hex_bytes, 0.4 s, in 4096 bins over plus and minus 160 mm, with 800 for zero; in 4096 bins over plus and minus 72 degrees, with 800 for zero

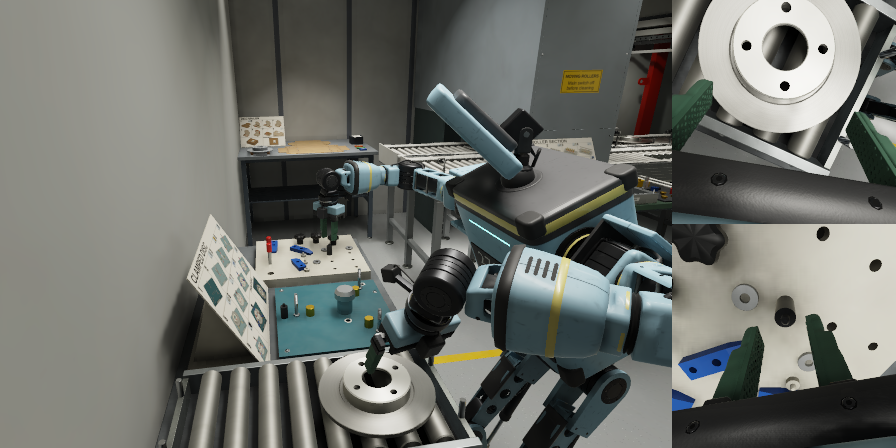R -31 549 1395, 0 100 0, 76 0 -65, 36. L 107 453 591, -18 89 42, 91 0 40, 110. Base. Camera 622, 0 34 94, 100 1 0

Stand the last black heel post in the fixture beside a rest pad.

7FA80A92D800800800AC6800800800800800800000800800800
